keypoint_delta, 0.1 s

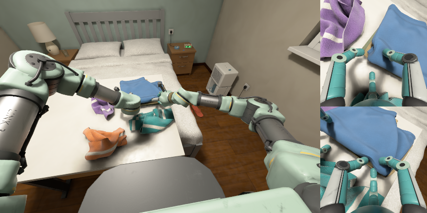R -15 518 526, -51 63 59, 85 28 44, 27, tips 0 -23 146, 19 11 146, -17 10 146. L -206 521 492, -35 67 66, 37 -54 75, 69, tips 0 33 147, 29 -17 146, -51 -35 148. Base. Head -8 48. Camera 1409, 0 75 67, 100 0 0

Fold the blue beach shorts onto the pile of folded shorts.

R506478475498505492506508495t500497500i504502500m495503500 L500483478499514488506499500t500500500i500500500m515512500 B500500500 E500500
